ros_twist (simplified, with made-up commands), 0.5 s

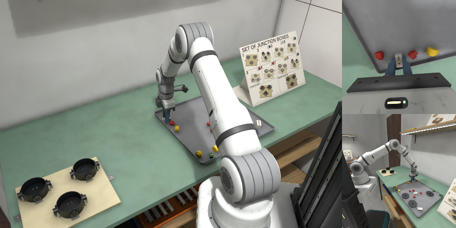R 334 -560 22, 0 0 -100, -45 89 0, 18. Base. Camera 189 457 824, 9 -79 -60, -99 -12 0

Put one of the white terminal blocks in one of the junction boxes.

twist: {linear: {x: 0.007, y: 0.006, z: 0.066}, angular: {x: 0.00, y: 0.00, z: 0.00}}
gripper: {position: 0.000}
cmd_vel: {linear: {x: 0.000, y: 0.000}, angular: {z: 0.000}}
